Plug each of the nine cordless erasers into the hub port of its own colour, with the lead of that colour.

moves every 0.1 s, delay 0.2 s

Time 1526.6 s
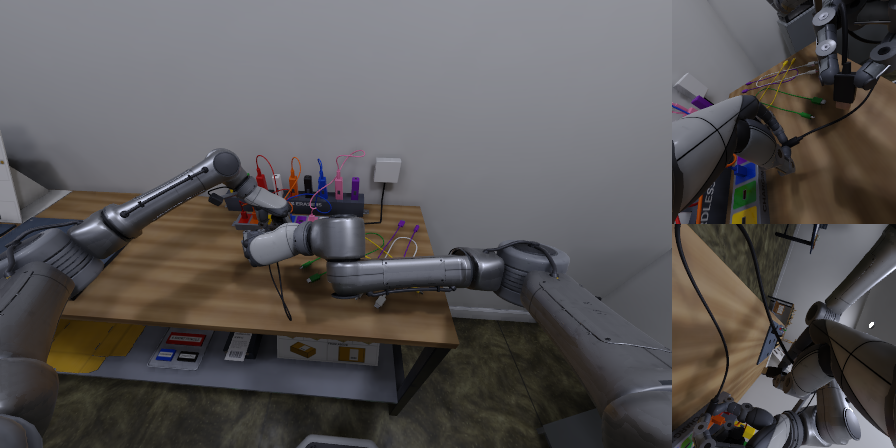C543 R457603349446539575418499442003t516537634i517563636m507548568r489546560e591591314 L458623370501599484400500494000t518459622i520437623m507453569r489455562e382581310 E504542

R538509535494512499500t504536483e519501491 L502485498486487498500
R537510535494513499500t504536483e515504491 L502487497486487497500
R538512536494515499500t504536483e512504492 L501488497486487496500
R536511536494516499500t504536483e508503494 L501489497486488495500
R535513536493517498500t504536483e504505495 L502489497486488495500
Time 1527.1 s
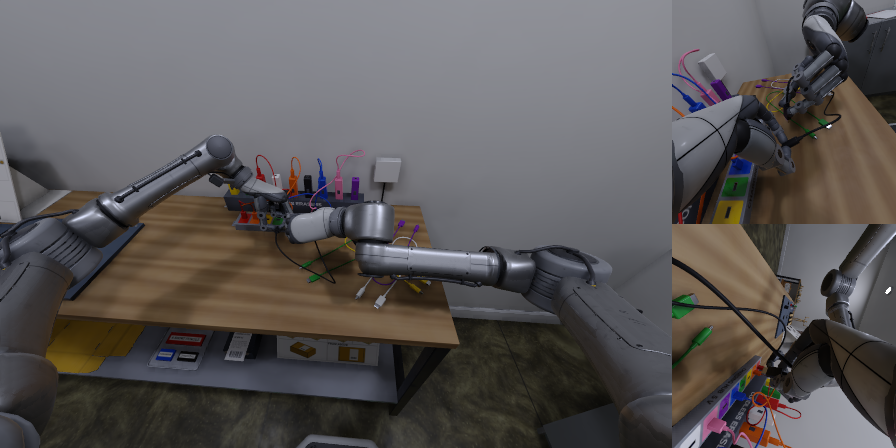C543 R479609370466548581407495463003t516537634i517563636m507548568r489546560e601591309 L459615369513590459405500470000t518459621i520437623m507451568r489454560e382578311 E504542

R532513534493517498500t504536483 L502489496487487494500
R527515532492518498500t504536483 L502490495487487494500
R521514527493517499500t504536483 L501491495488487493500
R515513521494514499500t504536483 L502491495488488492500
R509511515496510499500t504536483 L502491494488487492500
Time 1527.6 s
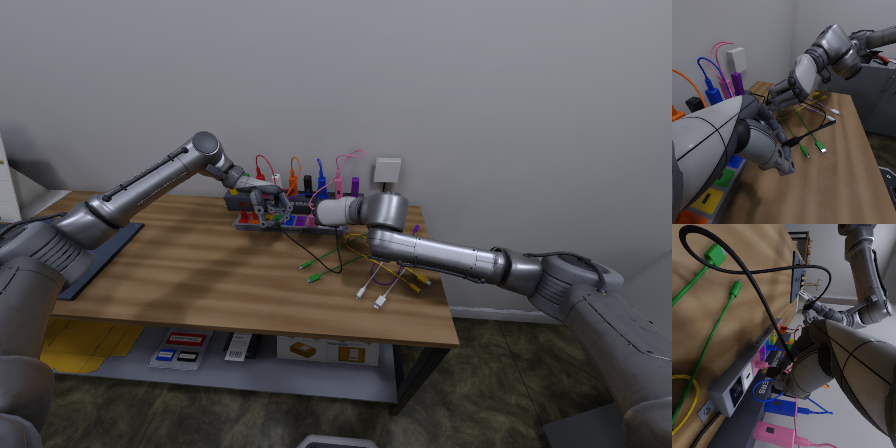C543 R494617386489559580401495490003t516537634i517563636m507548568r489546560e600595308 L461610367531578445413500451000t518459621i520437623m507451568r489454560e379579307 E504542

R505509510498506499500t504536483 L502491494488487491500
R503507506499504499500t504536483 L502491493488487491500
R501503502t504536483 L503492492489488490500
Rt504536483 L504492492490488490500
R501499499t504536483 L505493491490487489500
